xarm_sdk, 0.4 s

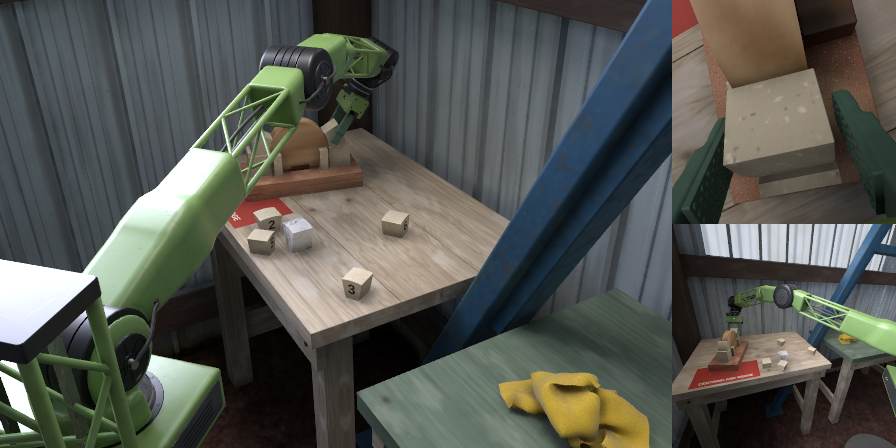R 1106 0 123, -29 46 -84, 85 52 0, 64. Base. Camera -512 -571 815, 82 29 -49, 31 -95 -4
arm.set_servo_cartesian([1105.6, 0.3, 123.5, -179.8, -32.9, 121.4])
arm.set_gripper_position(527)
base.move(0.0, 0.0, 0.0)

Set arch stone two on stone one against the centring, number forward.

arm.set_servo_cartesian([1107.1, -1.0, 128.4, -179.7, -32.9, 121.3])
arm.set_gripper_position(579)
